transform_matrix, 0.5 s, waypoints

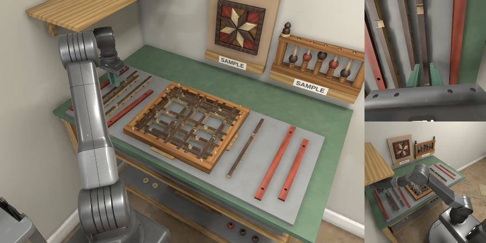R 580 443 882, 0 0 -100, 0 100 0, 21. Base. Camera -165 -384 1661, 61 39 -69, 53 -85 -1
matrix: -1.000 -0.002 -0.001 0.580 -0.002 1.000 -0.002 0.443 0.001 -0.002 -1.000 0.882; gripper: 0.021
base: 0.000 0.000 0.000

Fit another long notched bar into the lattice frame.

matrix: -1.000 0.002 0.002 0.581 0.002 1.000 0.002 0.444 -0.002 0.002 -1.000 0.853
